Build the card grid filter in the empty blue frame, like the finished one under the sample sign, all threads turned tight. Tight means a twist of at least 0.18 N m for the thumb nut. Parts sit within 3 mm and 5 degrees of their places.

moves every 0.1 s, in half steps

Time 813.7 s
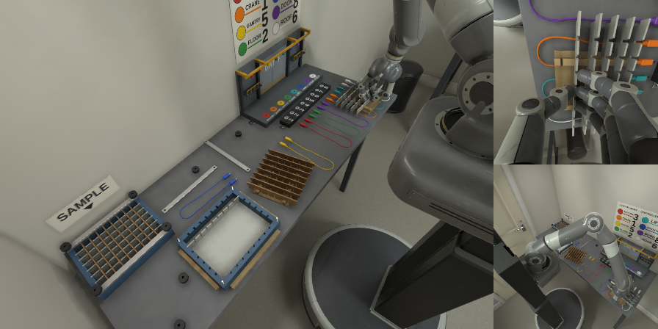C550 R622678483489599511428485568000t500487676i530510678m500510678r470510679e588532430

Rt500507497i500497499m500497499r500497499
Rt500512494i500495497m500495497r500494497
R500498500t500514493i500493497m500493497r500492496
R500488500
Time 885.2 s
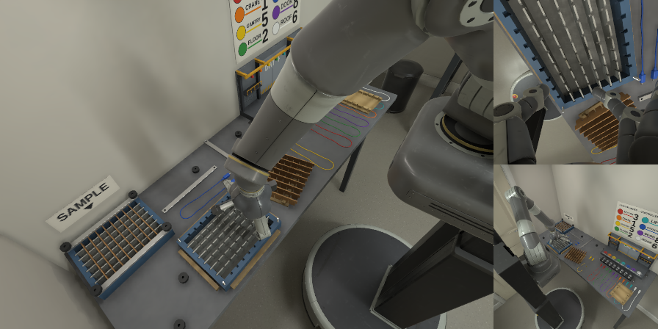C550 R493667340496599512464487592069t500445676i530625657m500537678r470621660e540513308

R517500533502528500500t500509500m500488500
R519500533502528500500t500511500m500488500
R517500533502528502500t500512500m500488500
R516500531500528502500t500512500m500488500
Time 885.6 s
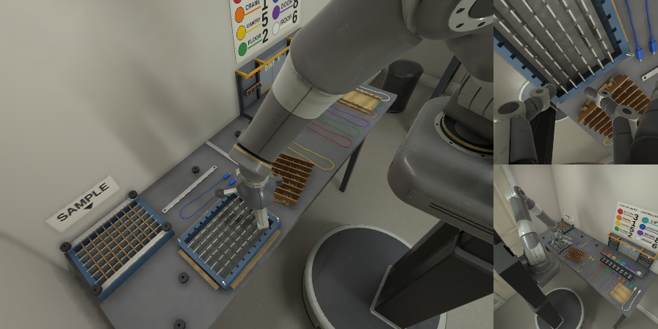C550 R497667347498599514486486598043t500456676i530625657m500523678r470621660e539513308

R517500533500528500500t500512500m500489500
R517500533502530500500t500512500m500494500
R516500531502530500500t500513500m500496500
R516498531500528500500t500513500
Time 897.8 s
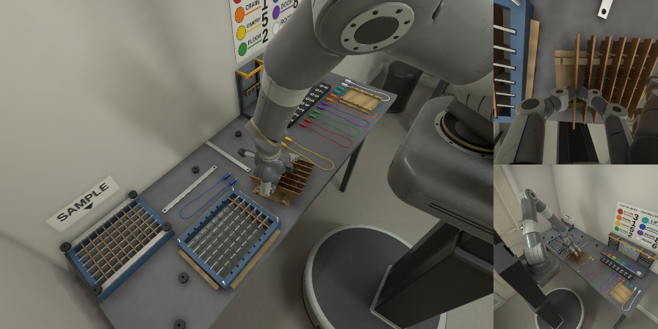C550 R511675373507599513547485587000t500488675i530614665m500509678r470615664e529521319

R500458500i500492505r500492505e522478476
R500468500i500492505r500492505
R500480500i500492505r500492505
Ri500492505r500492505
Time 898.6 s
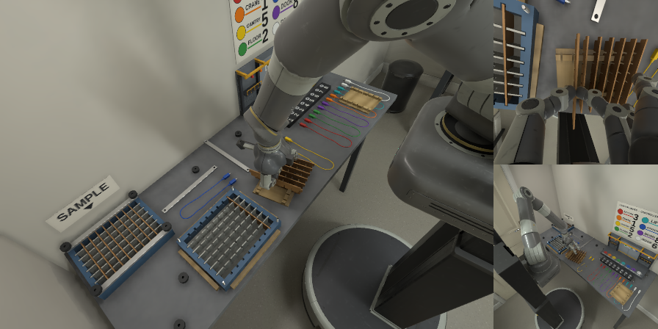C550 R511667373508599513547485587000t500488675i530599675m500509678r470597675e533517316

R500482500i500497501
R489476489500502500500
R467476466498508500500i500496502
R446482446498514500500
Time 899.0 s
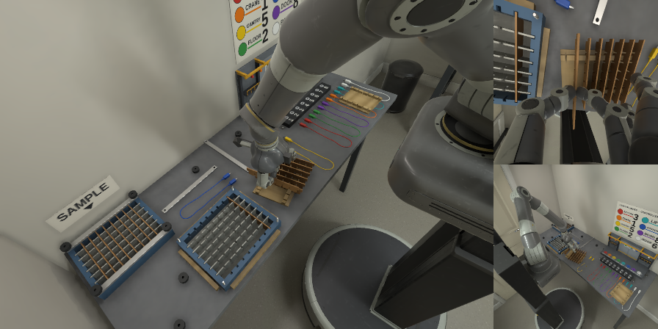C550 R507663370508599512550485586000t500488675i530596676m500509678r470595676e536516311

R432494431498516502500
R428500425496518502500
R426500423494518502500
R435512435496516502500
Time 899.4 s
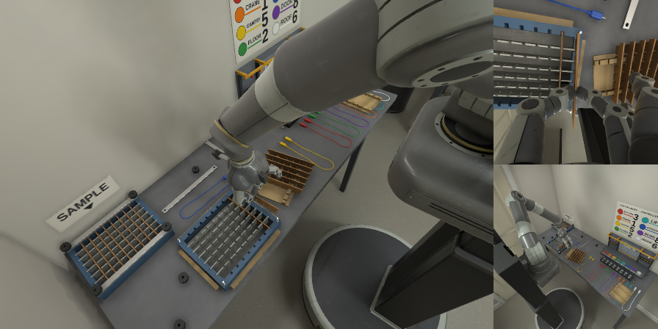C550 R492662353508599509561488578000t500488675i530594677m500509678r470595676e537522301

R454530451498512502500
R474538472498506502500
R489534491
R498522500498500502500
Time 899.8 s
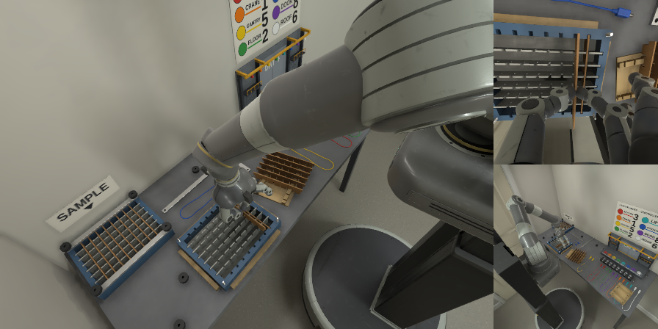C550 R485669346508599508566489575000t500488675i530594677m500509678r470595676e534530297

hold
hold
R502500500
hold
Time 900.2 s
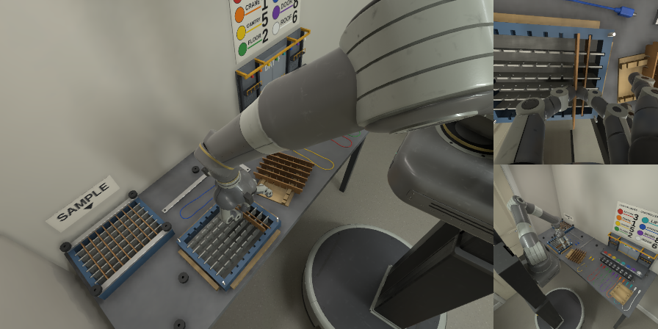C550 R485670346507599507566490575000t500488675i530594677m500509678r470595676e533530298

R500504500
R500508500
R500514500
R500516500498500500500
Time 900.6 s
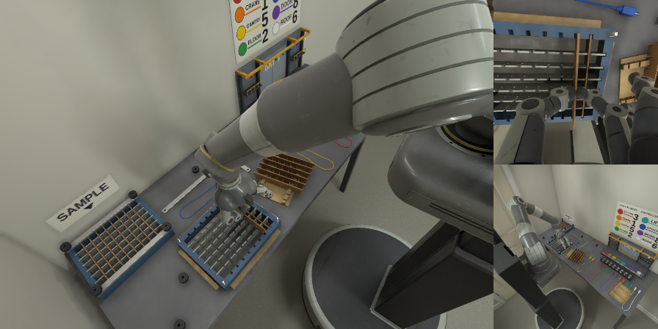C550 R485672346507599507566490575000t500488675i530594677m500509678r470595676e533532298

R500518500
R500518502
R500516502
R500514500
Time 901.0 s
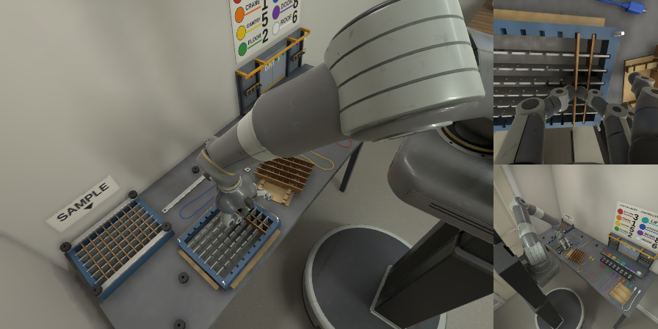C550 R485676346507600507566490575000t500488675i530594677m500509678r470595676e531534299

R500510500
hold
hold
Rt500511495m500480491
Rt500505498m500491496
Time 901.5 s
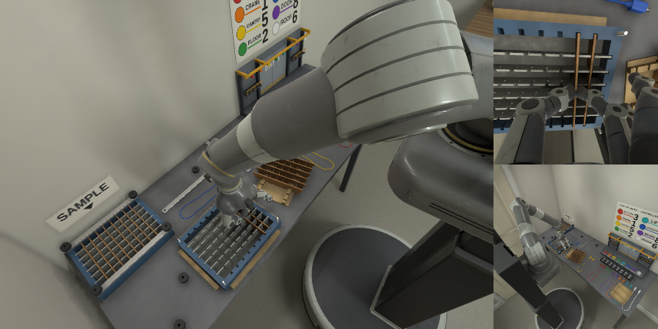C550 R485677346507600506566490575000t500488675i530594677m500509678r470595676e530535299

Rt500499500m500501500
R500502500t500498500m500502500
Rt500497500m500502500
Rt500496500m500503500
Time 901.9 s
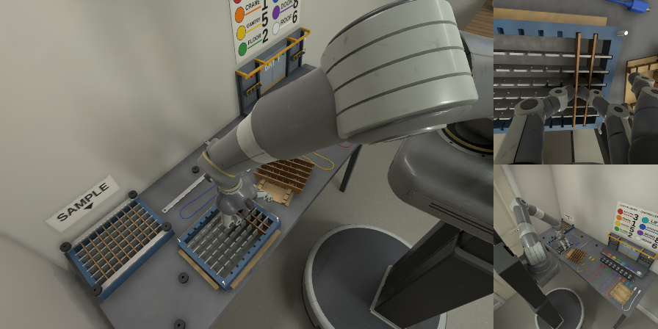C550 R485677346507600506566490575001t500487675i530594677m500511678r470595676e530535299

Rt500494501i500511494m500505500r500511494
Rt500493501i500517491m500507500r500517491
R500500500t500492501i500519489m500507500r500517490
Rt500493501i500517488m500507501r500516489
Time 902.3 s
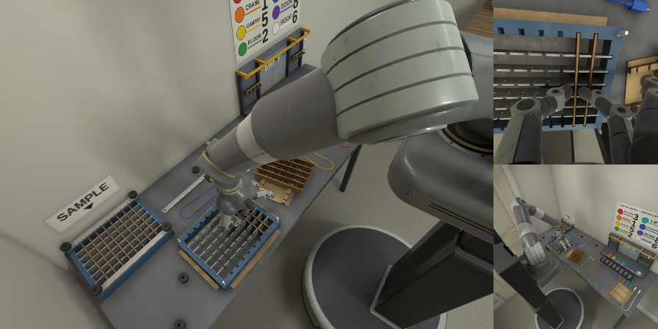C550 R485677346507600506566490575009t500482675i530612667m500514676r470611667e530535299

Rt500493501i500513490m500507502r500514489
Ri500510492m500507502
Rt500496501i500506495m500507503r500507495
Rm500508503
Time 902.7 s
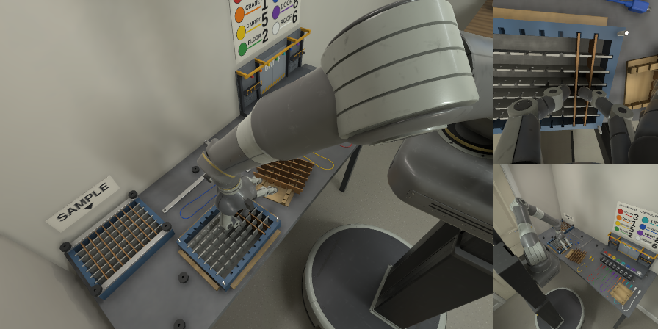C550 R485677346507600506566490575013t500478676i530623658m500515677r470624657e530535299

Rt500498501
Ri500501499m500508503
R502500502t500503501m500501502
R502490502t500504500m500499501
R504476504t500505500
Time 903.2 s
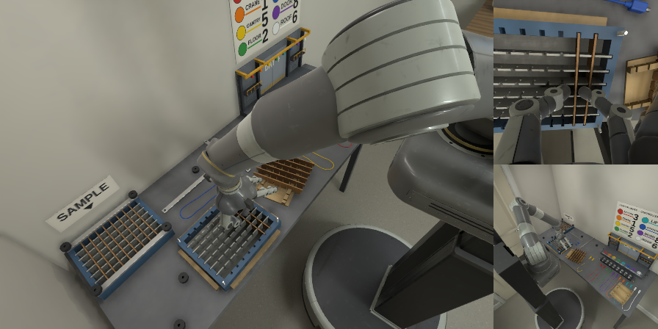C550 R485676346507600507566490575012t500480676i530624657m500515678r470624657e531534299

R509458509500498500500t500504499i500500501m500496499
R520450523502496498500t500507497i500495504m500489496r500497502
R542464547502490498500t500501500i500499500m500499500r500500499e513464513
R559486568504486498500t500504498i500499501m500495498r500499501e502468530
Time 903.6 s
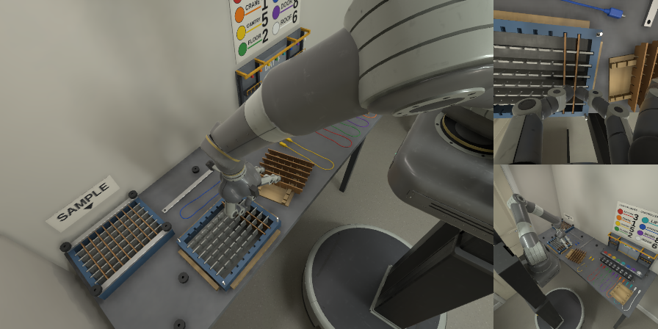C550 R490667351507599508562489577000t500485675i530619662m500508676r470622659e534526301

R566496577504486498500t500499501i500503497m500505502r500503498e495470542
R568498575504484498500e496472546
R570500575504484498500i500504496e494474553
R566504571504486498500
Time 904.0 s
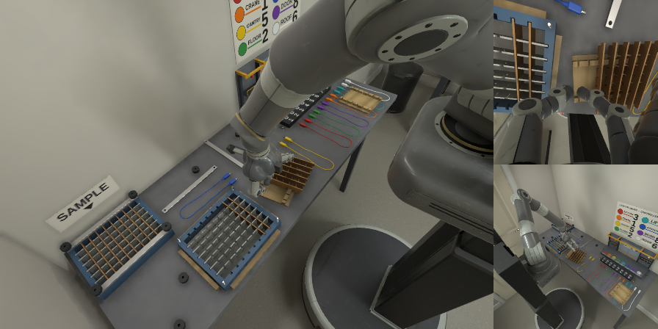C550 R505667369507599511552486584005t500484675i530622659m500512678r470624657e533519312

R553512560504488498500
R537522541502492498500
R518524521
R506522506
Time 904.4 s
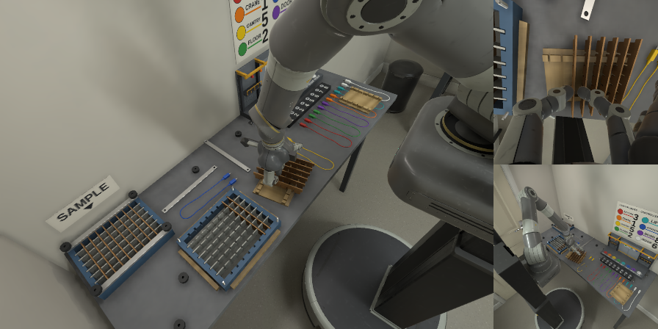C550 R514671378508599513547485587005t500484676i530624657m500513678r470624658e530519322

R500512498
R500504500
hold
hold
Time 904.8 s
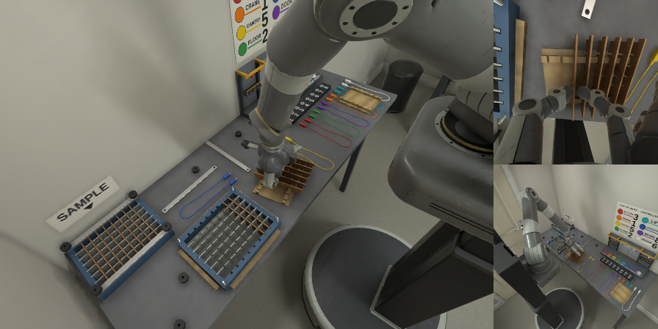C550 R514673378508599513547485587005t500484676i530624657m500513678r470624658e529520322

R500506500
R502514500
R500518500
R500518500
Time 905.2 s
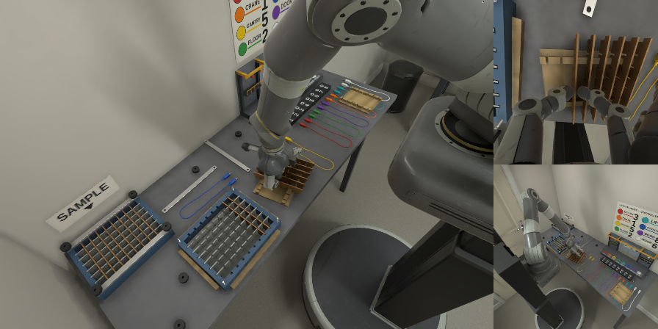C550 R514676378508599513547485587005t500484676i530624657m500513678r470624658e527522323

R500516500
R500512500
R500506500
hold
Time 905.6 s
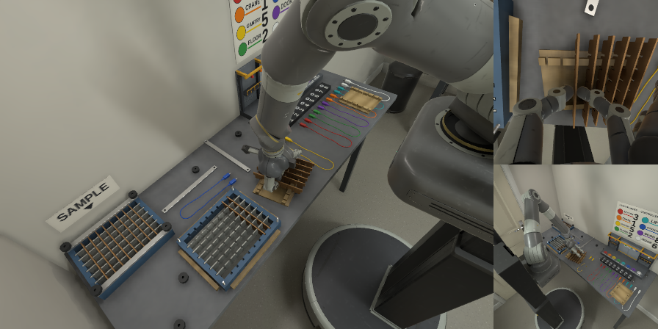C550 R514678378508599513547484587005t500484676i530624657m500512677r470624658e526523324

Rm500502501
hold
Rt500504500m500498501
Rm500497500
Rt500504500m500496500
Rt500499500m500499500
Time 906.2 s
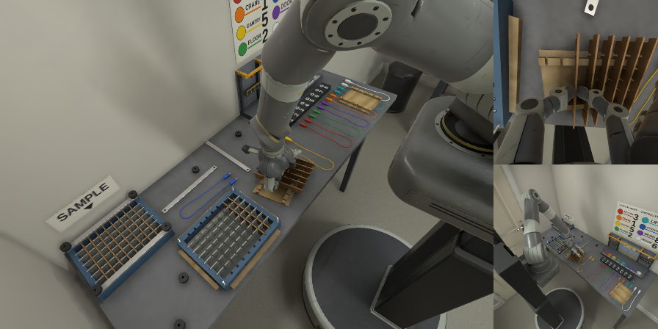C550 R514678378508599513547484587000t500487676i530624657m500511678r470624658e526523325

Rt500504498i500498502m500492497r500499501
Rt500510496i500494505m500484493r500495504
Rt500514493i500493506m500479489r500491507
R500490500t500513494i500492506r500492507
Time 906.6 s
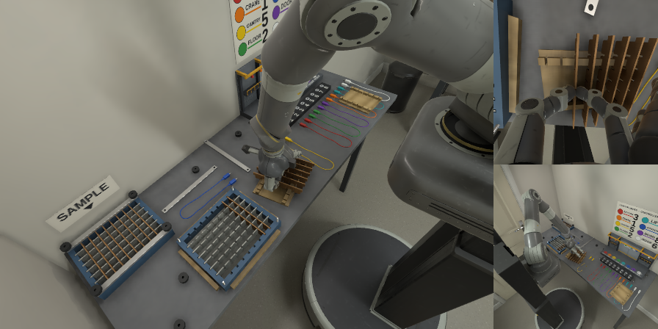C550 R514678378508599513547485587000t500488675i530620661m500509677r470619662e526523325

R500478500t500513494i500492506m500480490r500492506
R500464500i500492506r500492506
R500456500i500492505r500492505
R500462500i500492505r500492505
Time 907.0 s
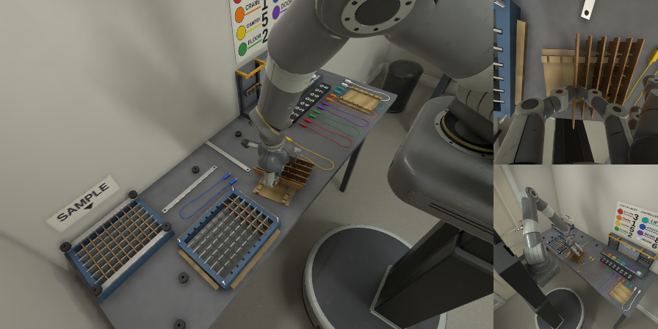C550 R514671378508599513547485587000t500488675i530611668m500508677r470610669e530518322

R500474502i500492505r500493504
R500488500i500492505r500493504
R500496500i500492505r500494503
Ri500493504r500495502
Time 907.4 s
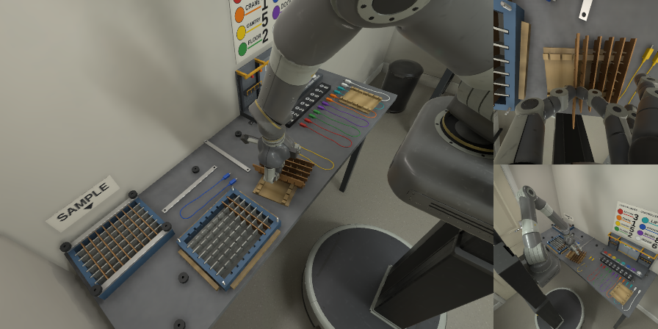C550 R514667378508599513547485587000t500488675i530601674m500508677r470601674e532516321

hold
Ri500498501r500496502
hold
R500494500
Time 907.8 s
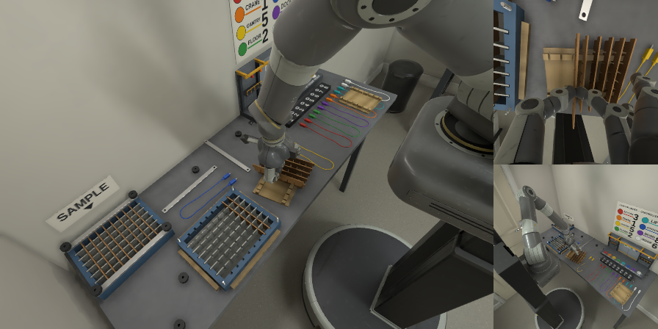C550 R514667378508599513547485587000t500488675i530597676m500508677r470596676e532516321

R500482500
R489476487
R469476464500506502500
R450484444498510502500
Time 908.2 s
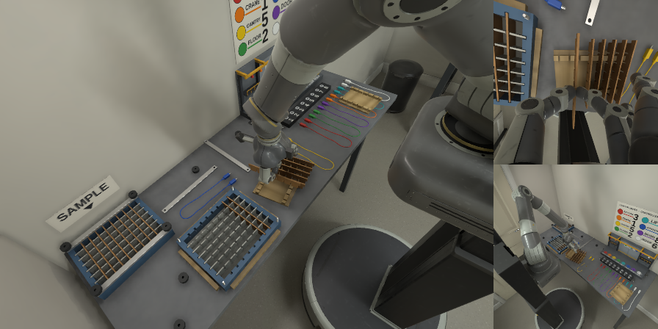C550 R509662373507599513550485586000t500488675i530597676m500508677r470596676e535514316

R436494431496512500500
R430500423496514500500
R428500421498514502500
R430500421496514502500e504534450
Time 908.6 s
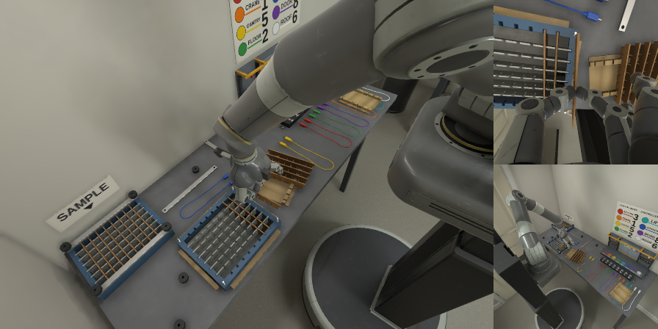C550 R493662355508599510559488580000t500488675i530597676m500508677r470596676e537520303

R432500421496514502500
R441512432496512502500
R456530451496508502500
R474538472498504502500
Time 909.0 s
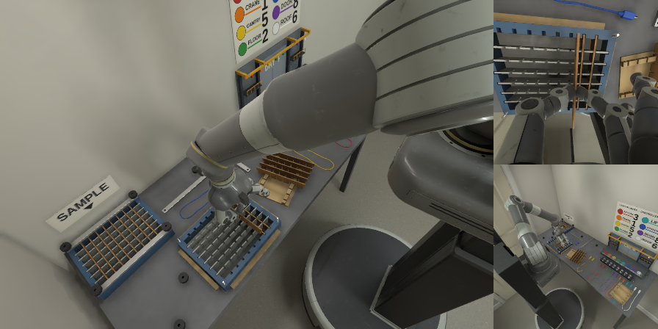C550 R482666342508599507565490575000t500488675i530597676m500508677r470596676e536529295

R489534491
R500522500
hold
hold
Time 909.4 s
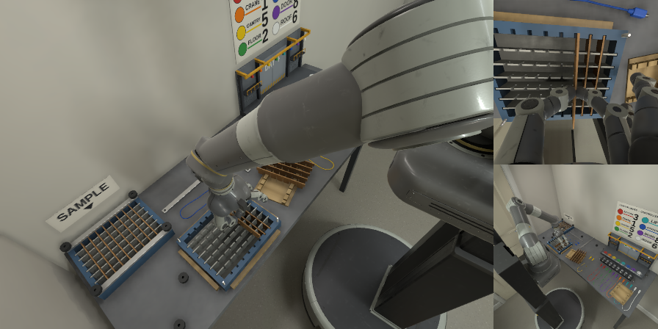C550 R481670341507600507565490575000t500488675i530597676m500508677r470596676e534533295

hold
R500506502498502500500
R498512502
R498516502
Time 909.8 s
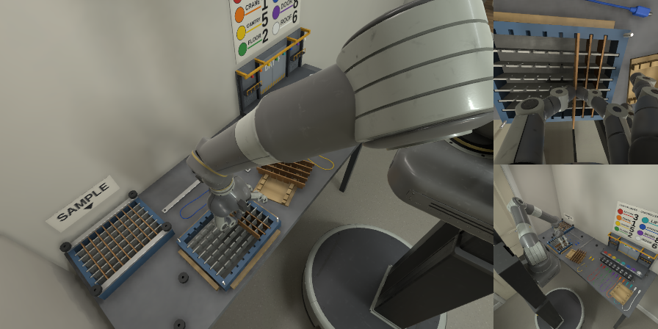C550 R481672341507600506566491575000t500488675i530597676m500508677r470596676e533533296

R500516500
R502516500
R502516500
R500516500
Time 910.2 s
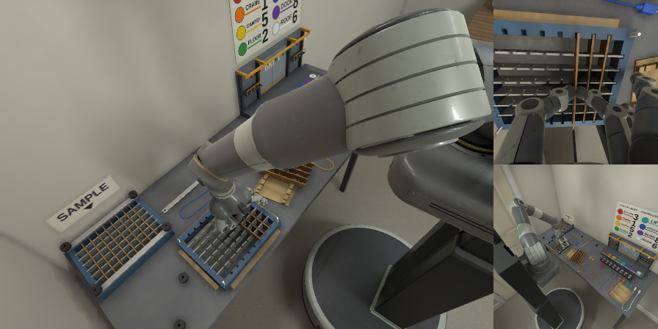C550 R481676341507600506566491575000t500488675i530597676m500508677r470596676e532536296

R500514500
hold
hold
R500500500
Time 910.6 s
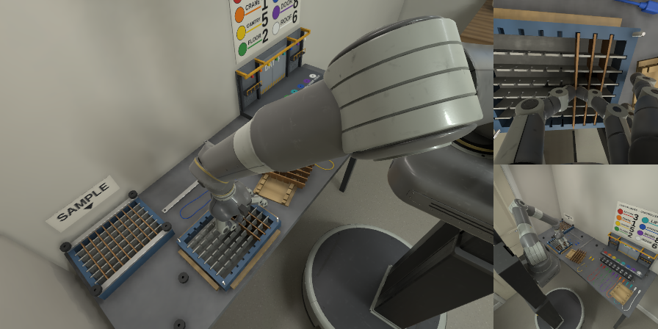C550 R481677341507600506566491575000t500488675i530597676m500508677r470596676e531537296

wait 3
Rt500507498m500490496
Rt500501500m500499500
Rt500498500m500501500
Rt500497500m500502500
R500500500500500498500t500496499m500503499
